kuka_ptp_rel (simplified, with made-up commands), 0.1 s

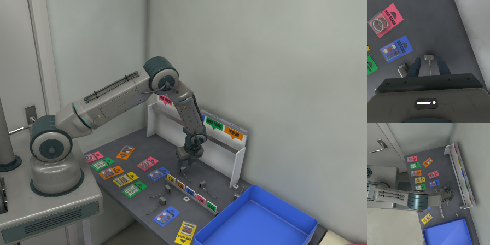R joints 8 57 11 95 22 30 -108, 600 73 57, 1 34 -94, 100 -6 -1, 43. Torso joints 609. Base. Camera -15 -847 906, 47 73 -50, 86 -50 8

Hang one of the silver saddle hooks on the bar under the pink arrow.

PTP_REL {A1 0.16, A2 0.85, A3 0.15, A4 -0.46, A5 -0.16, A6 -0.20, A7 -0.36}
